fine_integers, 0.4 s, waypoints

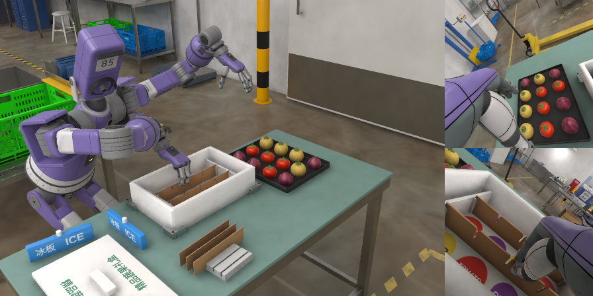R 444 34 65, 13 -1 -99, 98 -17 13, 0, tips 14 40 124, 17 53 125, 4 52 125, -13 49 121. L 480 392 302, 0 0 -100, -100 0 0, 96, tips 15 12 123, 21 -106 124, 4 -106 125, -13 -107 122. Base. Camera 1219 -1127 905, -42 79 -46, 89 45 -4
44372,3350,6486,23341,19623,1465,0,1446,4022,12400,1700,5338,12525,427,5208,12459,-1286,4920,12114,48008,39197,30232,-22212,22213,-3,9600,1505,1202,12308,2108,-10566,12423,399,-10620,12530,-1252,-10691,12154,0,0,0

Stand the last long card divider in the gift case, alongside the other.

44377,3301,6423,23348,19613,1455,368,1536,3642,12430,2047,5628,12578,399,5460,12460,-1287,5305,12120,48032,39159,30252,-22212,22212,0,9600,1505,1202,12308,2108,-10566,12423,399,-10620,12530,-1252,-10691,12154,-2,-1,-1
